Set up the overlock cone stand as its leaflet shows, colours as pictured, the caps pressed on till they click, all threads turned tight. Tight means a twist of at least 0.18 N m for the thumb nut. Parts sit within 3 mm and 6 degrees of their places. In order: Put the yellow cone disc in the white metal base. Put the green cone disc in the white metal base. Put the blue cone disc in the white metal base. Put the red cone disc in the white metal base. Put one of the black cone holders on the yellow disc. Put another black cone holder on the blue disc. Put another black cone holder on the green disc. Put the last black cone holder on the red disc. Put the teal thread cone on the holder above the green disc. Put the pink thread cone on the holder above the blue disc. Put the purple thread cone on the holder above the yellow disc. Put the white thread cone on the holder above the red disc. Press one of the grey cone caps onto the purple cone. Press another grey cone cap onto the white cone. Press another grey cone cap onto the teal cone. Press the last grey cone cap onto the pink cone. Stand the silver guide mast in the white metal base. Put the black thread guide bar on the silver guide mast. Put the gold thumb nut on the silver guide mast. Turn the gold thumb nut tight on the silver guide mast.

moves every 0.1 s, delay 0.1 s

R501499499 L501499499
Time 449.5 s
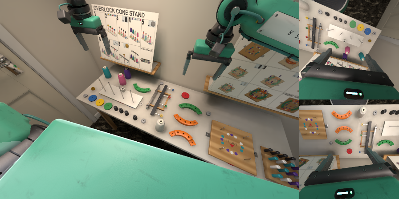C554 R552575332501600500404500526110e632541289 L440567366500600501404500527110e376500298

B499503499
B495512495
R499499498 L499499498 B490523491
B485535486
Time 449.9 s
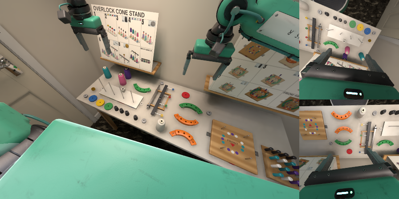C555 R552575332500600500404500526110e630541288 L439567366499600501404499527110e374500297

B481545483
B478553480
B476558477
B475561476
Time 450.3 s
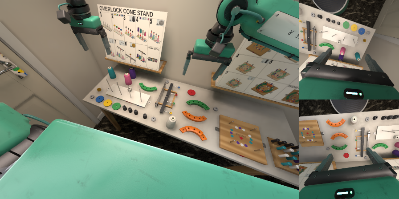C554 R552575332501600500404500526110e632541289 L440567366500600501404500527110e376500298

B475562476
B476560477
B478554479
B480548481
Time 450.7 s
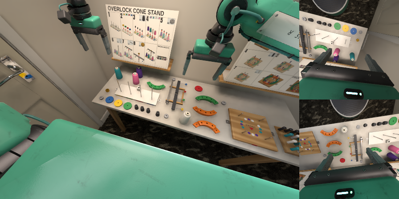C554 R553575332501600500404501526110e633541289 L440567366500600501404500527110e377500298

B484538485
B488528489
B493515494
hold
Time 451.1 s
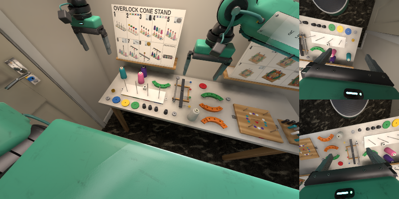C554 R553575332501600500404501526110e633541289 L440567366500600501404500527110e378500298

hold
hold
hold
hold
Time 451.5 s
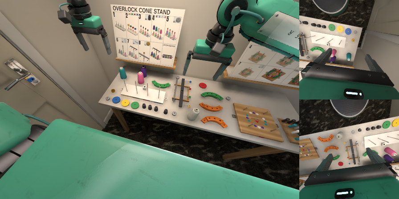C554 R552575332500600500404500526110e631541289 L440567366500600501404500527110e376500298

R500499498
L500499499
R502500499 L497500499500499499500
L492501500501499498500e495503496
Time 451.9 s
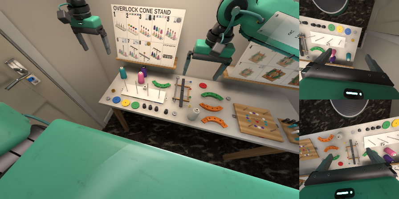C554 R553575332501600500404500526110e632541289 L439567366500600501404500526110e375500297

L487503500501498497500e492504493
L484504499501498496500e489506491
L482506499502497495500e486509490
L480508500502497495500e485511488
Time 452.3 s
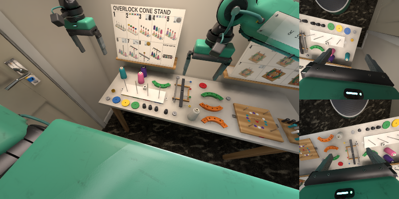C554 R553575332501600500404501526110e632541289 L433569366505600502403505524110e372502294

L478511499502497494500e483514487
L477514499502497492500e481517485
L477517498502497491500e480520485
L478521497502497491500e479525485
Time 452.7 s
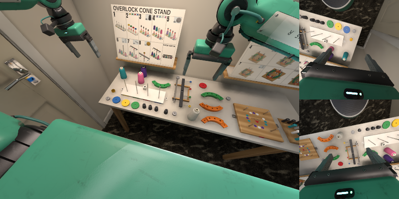C554 R553575332501600500404500526110e632541289 L423575366517598506403516519110e362511286

L482525497502497490500e479528486
L486529496502498489500e479532487
L491532496502499488500e480536489
L497535495503500487500e482540491
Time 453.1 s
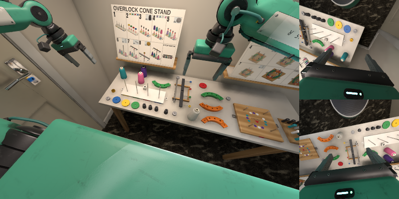C554 R553575332501600500404500526110e632541289 L416588366533594509407531517110e352525280

L504536495502502487500e485542495
L509536493501503489500e488544499
L512535490499504491500e491546503
L514532487497505494500e493544504
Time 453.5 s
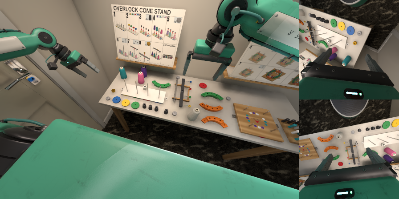C554 R553575332501600500404501526110e632541289 L419603363549587509414546521110e347542278

L515529484494506497500e496542508
L517527483494508499500e500540514
L520525484494510500500
L523523485494511501500
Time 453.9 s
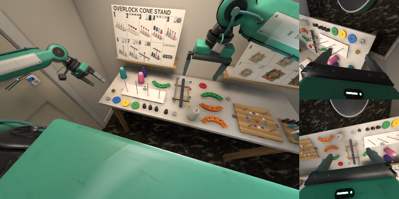C554 R553575332501600500404501526110e632541289 L426615357552586496418551527110e347557282

Re499500501 L526521486494512502500e509534525
L528519486495513503500e512529528
L530516487496515504500e515524532
L530514488496516505500e518520535
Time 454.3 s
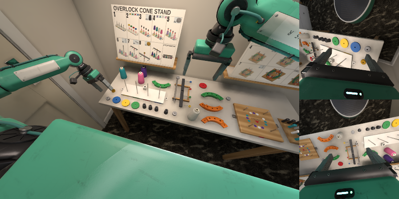C554 R553575332501600500404501526110e632541289 L437624352546587480422550538110e351569293

L527510490498515506500e519514534
L525508491499515507500e521512534
L523505492500516509500e521506534
L520503494500515509500e523501534
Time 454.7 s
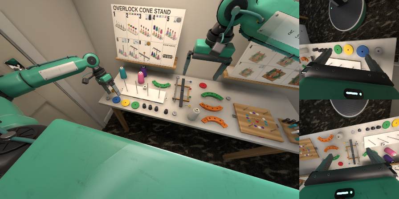C554 R553575332501600500404501526110e632541289 L447628349531590469427543553110e359574306

L517501495501515510500e524498533
L514500497502514511500e523493531
L511498498503513511500e523489529
L508496500503512511500e522488526
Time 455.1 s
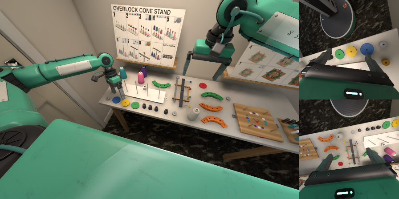C554 R553575332501600500404501526110e632541289 L453629348511594467434531568110e368571319

L506494501504512511500e522486524
L504493503504511512500e520484522
L502493503504509511500e521484520
L501492504504508510500e519485517
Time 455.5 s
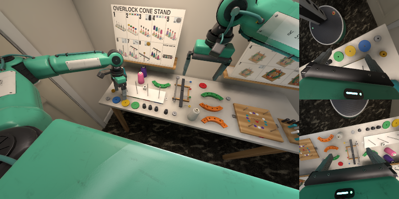C554 R553575332501600500404501526110e632541289 L455626349490595472442517579110e376564327

L500492504504507510500e517485515
Re499501501 L499492504504506509500e515485512
L499492504503505508500e512487510
L498493503503504507500e511488508
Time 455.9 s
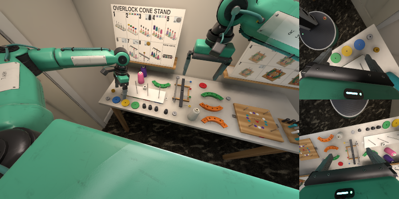C554 R553575332501600500404501526110e632541289 L454624351476595478448506585110e381559332

L498495503503503505500e509490506
L498496502502503504500e508493505
L499495501
hold
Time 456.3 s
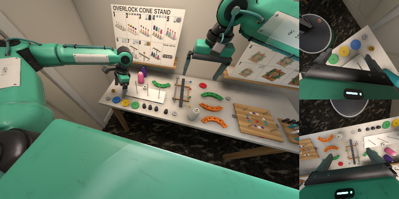C554 R553575332501600500404501526110e632541289 L454622352469593482451501587110e384555334

hold
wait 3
L501498498
hold
L501499498
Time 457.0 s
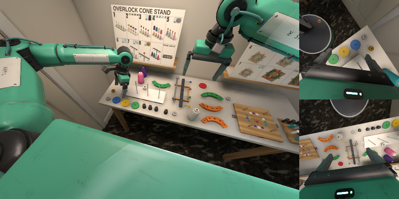C554 R553575332501600500404501526110e632541289 L454622352469594482451501587110e384555334

hold
hold
L503501496500505503500
L506505493499510505500
L510513490498516507500
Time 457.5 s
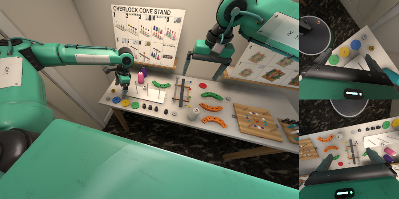C554 R553575332501600500404501526110e632541289 L455623351465592484457500590110e387555336

L511522489497518508460
L509530491498514506460
L505533494499507503471e516514509
L501528497500502501500e510511505
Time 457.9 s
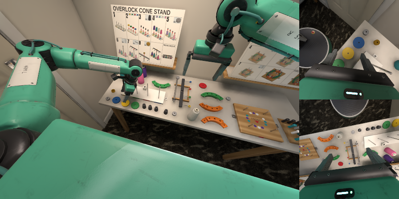C554 R552575332501600500404500526110e632541289 L458635348455588489475500597068e395560341

L500520499
L500510499
hold
L500499499
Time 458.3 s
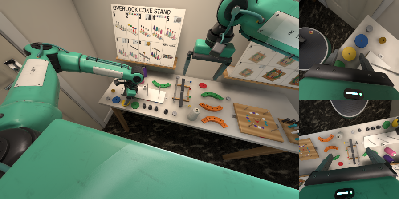C554 R553575332501600500404501526110e632541289 L459640348454588489475499597068e396562342

hold
hold
L498506500
L496514500
L496519500
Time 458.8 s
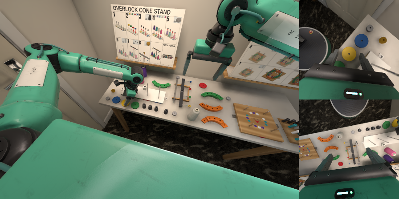C554 R553575332501600500404500526110e632541289 L458643348454588489475499597068e396563341

L497520499
L499515499
L500509499500500500460
L501503499500500500460
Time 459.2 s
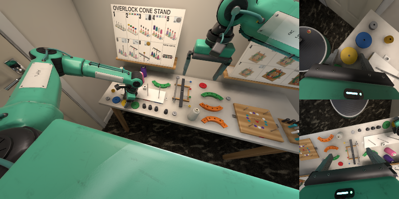C554 R553575332501600500404501526110e632541289 L457650348454588489475500597058e397567341

L500500499500500500460
L500500499500500500490
L500500499501500500490
L500500499501500500490
hold
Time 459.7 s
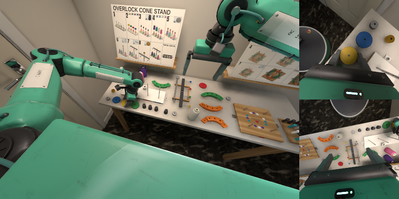C554 R553575332501600500404500526110e632541289 L457650348454588489475499597056e397567342

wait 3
L500492500
L500482500
L500469501500496500500e496483499
L500459503500489500500
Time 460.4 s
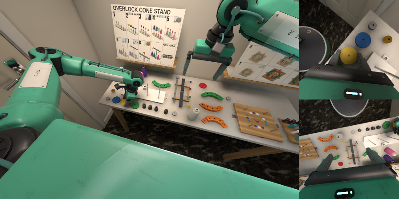C554 R553575332501600500404501526110e632541289 L457645348454588489475499597056e396563341

L500451508500476500500
L499447513500464501500
L499446516499457501500
L499449516499455500500e488483492
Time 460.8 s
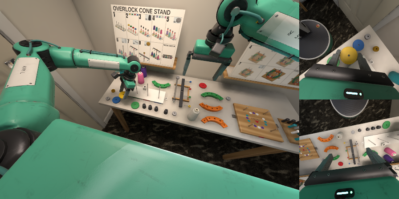C554 R553575332501600500404501526110e632541289 L457625353462588472439499579056e391556338

L500453518500455500500e489484492
L501460522500457501500e492488494
L504479527500465501500e499497499
L506497530500474500500e506502504
